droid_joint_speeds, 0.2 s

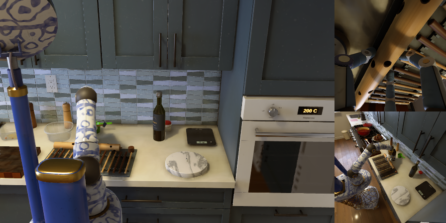R joints -13 47 5 74 -2 68 -164, 569 151 37, -15 -1 -99, -99 -2 15, 51, tips 0 -39 147, 21 15 148, -30 18 146. Torso joints 575. Base. Camera -969 -372 906, 92 5 -38, 7 -100 1

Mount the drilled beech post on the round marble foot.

[0.00, 0.00, 0.00, 0.00, 0.00, 0.00, 0.00, 0.96, 0.000, 0.106, -0.033, -0.107, -0.062, -0.068, 0.126, -0.075, -0.055, 0.000, 0.000, 0.000, 0.00]
